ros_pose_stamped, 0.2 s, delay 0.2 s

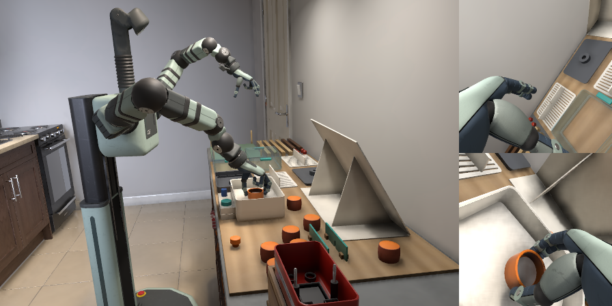R 531 -226 69, 1 1 -100, 99 17 2, 48, tips 12 8 105, 20 69 105, 5 69 105, -9 37 47. L 498 260 351, 0 0 -100, -100 0 0, 81, tips 13 11 103, 20 -89 104, 6 -89 105, -8 -33 56. Base. Camera 553 -1310 462, -9 97 -23, 100 8 -6
right_pose: {position: {x: 0.5309, y: -0.2255, z: 0.0686}, orientation: {x: 0.646, y: 0.764, z: 0.008, w: 0.003}}
right_gripper: {position: 0.0484}
right_thumb: {thumb_x: 0.0118, thumb_y: 0.0078, thumb_z: 0.1045}
right_index: {index_x: 0.0198, index_y: 0.0687, index_z: 0.1051}
right_middle: {middle_x: 0.0050, middle_y: 0.0690, middle_z: 0.1053}
right_ring: {ring_x: -0.0088, ring_y: 0.0365, ring_z: 0.0466}
left_pose: {position: {x: 0.4978, y: 0.2603, z: 0.3509}, orientation: {x: 0.707, y: -0.707, z: -0.001, w: 0.001}}
left_gripper: {position: 0.0806}
left_thumb: {thumb_x: 0.0126, thumb_y: 0.0106, thumb_z: 0.1032}
left_index: {index_x: 0.0197, index_y: -0.0889, index_z: 0.1043}
left_middle: {middle_x: 0.0055, middle_y: -0.0894, middle_z: 0.1053}
left_ring: {ring_x: -0.0083, ring_y: -0.0333, ring_z: 0.0559}
base: {forward: 0.0000, left: 0.0000, turn_left: 0.000}

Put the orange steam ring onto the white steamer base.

right_pose: {position: {x: 0.5305, y: -0.2254, z: 0.0670}, orientation: {x: 0.646, y: 0.764, z: 0.007, w: 0.003}}
right_gripper: {position: 0.0563}
right_thumb: {thumb_x: 0.0117, thumb_y: 0.0028, thumb_z: 0.1046}
right_index: {index_x: 0.0199, index_y: 0.0736, index_z: 0.1051}
right_middle: {middle_x: 0.0051, middle_y: 0.0740, middle_z: 0.1053}
right_ring: {ring_x: -0.0088, ring_y: 0.0361, ring_z: 0.0470}
left_pose: {position: {x: 0.4980, y: 0.2604, z: 0.3509}, orientation: {x: 0.707, y: -0.707, z: 0.000, w: 0.000}}
left_thumb: {thumb_x: 0.0126, thumb_y: 0.0103, thumb_z: 0.1033}
left_index: {index_x: 0.0193, index_y: -0.0890, index_z: 0.1043}
left_middle: {middle_x: 0.0056, middle_y: -0.0895, middle_z: 0.1053}
left_ring: {ring_x: -0.0082, ring_y: -0.0333, ring_z: 0.0563}
base: {forward: 0.0000, left: 0.0001, turn_left: 0.000}
